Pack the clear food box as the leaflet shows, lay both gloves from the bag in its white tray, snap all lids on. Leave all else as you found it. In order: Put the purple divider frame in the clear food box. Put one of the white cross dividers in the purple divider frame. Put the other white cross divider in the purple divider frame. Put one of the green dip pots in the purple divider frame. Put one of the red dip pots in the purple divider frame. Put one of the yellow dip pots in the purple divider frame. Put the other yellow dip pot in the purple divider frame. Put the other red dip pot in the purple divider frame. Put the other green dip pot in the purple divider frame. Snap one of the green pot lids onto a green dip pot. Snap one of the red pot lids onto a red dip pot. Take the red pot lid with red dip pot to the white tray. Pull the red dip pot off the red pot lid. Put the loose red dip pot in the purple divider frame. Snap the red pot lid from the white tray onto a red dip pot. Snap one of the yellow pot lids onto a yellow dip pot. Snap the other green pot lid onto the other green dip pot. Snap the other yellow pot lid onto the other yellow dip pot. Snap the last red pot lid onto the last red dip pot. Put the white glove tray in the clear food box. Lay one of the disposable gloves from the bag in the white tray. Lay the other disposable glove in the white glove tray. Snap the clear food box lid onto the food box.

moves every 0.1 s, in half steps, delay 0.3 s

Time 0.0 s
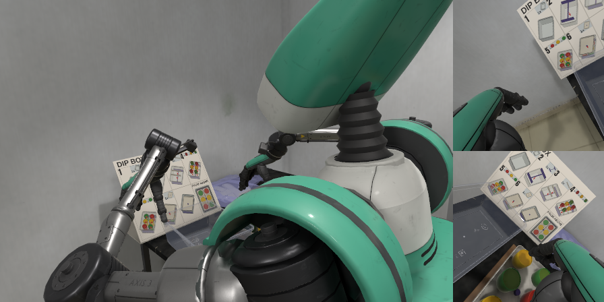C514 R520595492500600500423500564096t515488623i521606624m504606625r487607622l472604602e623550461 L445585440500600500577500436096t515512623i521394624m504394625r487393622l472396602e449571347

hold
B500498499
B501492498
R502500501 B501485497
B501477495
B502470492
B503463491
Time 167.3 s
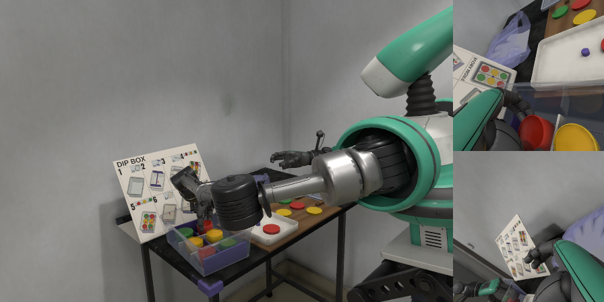C514 R552591558436500423423500564066t515506625i524588626m506587626r490540566l478539560e660607520 L475624496500600500474500403047t515484624i524422625m506421625r490458556l478458551e502564400

hold
R507500502
R521502505504502499500
R543506512507506496500
R567512518512508492500e545508484
R587514522518510490500e552508477
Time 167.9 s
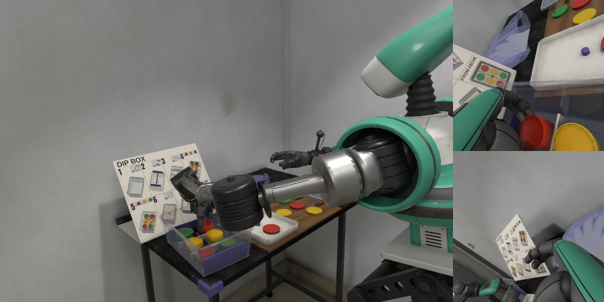C514 R552591558436500423423500564066t515506625i524588626m506587626r490540566l478539560e660607520 L475624496500600500474500403047t515484624i524422625m506421625r490458556l478458551e502564400

R605514521524510484500e567504475
R621514521528512477500e581498473
R634512517531512472500e588492469
R641506511536512465500e591482467
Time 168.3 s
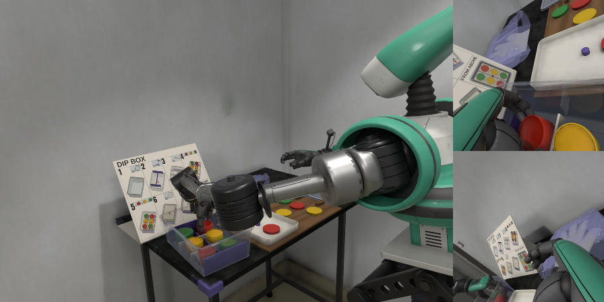C514 R565594562432510427427499568066t515506625i524588626m506587626r490540566l478539560e669608517 L475624496500600500474500403047t515484624i524422625m506421625r490458556l478458551e502564400

R640500504541510458500e594472467
R635494495544508453500e591460470
R625486490544506447500e586452474
R613476485544504444500e578444479
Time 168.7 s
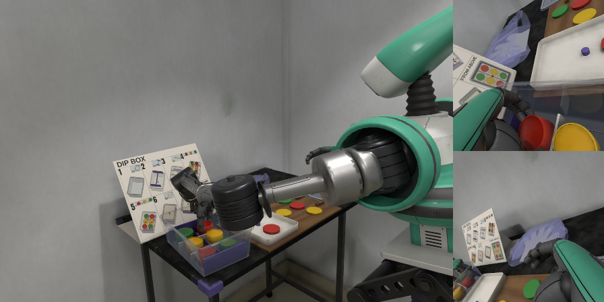C514 R593597566431540440434497575066t515506625i524588626m506587626r490540566l478539560e688606510 L475624496500600500474500403047t515484624i524422625m506421625r490458556l478458551e502564400

R596472481544502444500e569438484
R579468478541500447500e559438488
R562468477537498451500e548438494
R548470479532498455500e538442498
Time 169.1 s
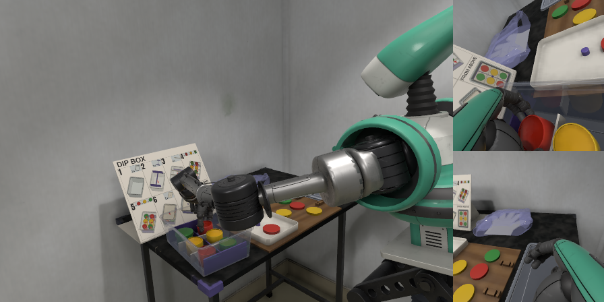C514 R622596564450579463438497578066t515506625i524588626m506587626r490540566l478539560e706597503 L475624496500600500474500403047t515484624i524422625m506421625r490458556l478458551e502564400

R535472482528496462500e528450502
R524476484522496470500e521458505
R516484488515498478500e514472504
R507492493509498489500e506488500
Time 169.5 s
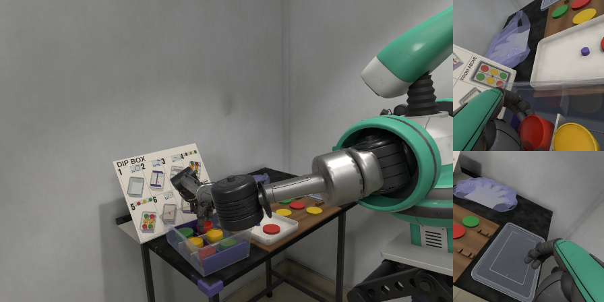C514 R637590561483598488437499578066t515506625i524588626m506587626r490540566l478539560e717585500 L475624496500600500474500403047t515484624i524422625m506421625r490458556l478458551e502564400

R503496497
hold
hold
hold
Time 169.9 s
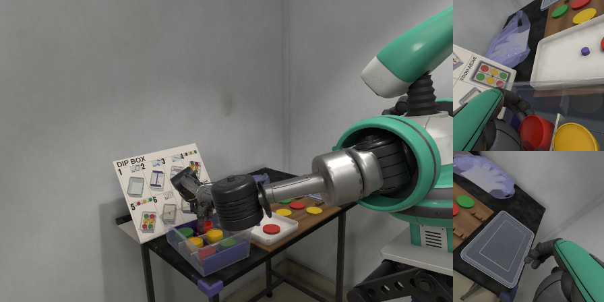C514 R641586558499600500435500576066t515506625i524588626m506587626r490540566l478539560e720579500 L475624496500600500474500403047t515484624i524422625m506421625r490458556l478458551e502564400

L500504500
L500508500
hold
hold
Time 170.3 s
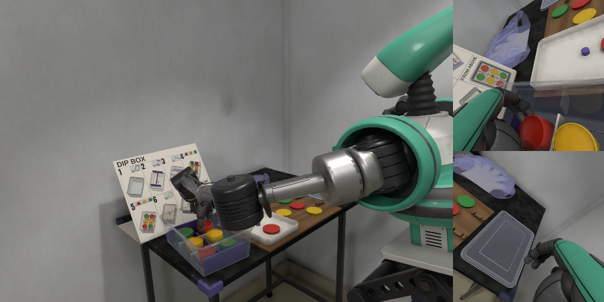C514 R642586558499600500435500576066t515506625i524588626m506587626r490540566l478539560e720579500 L475624496500600500474500403047t515484624i524422625m506421625r490458556l478458551e502564400

hold
Lt500493499i499504499m501504499
Lt501500500i500501500m500501500
Lt500501500i500499500m500499500
Lt500501500i500498500m500498500
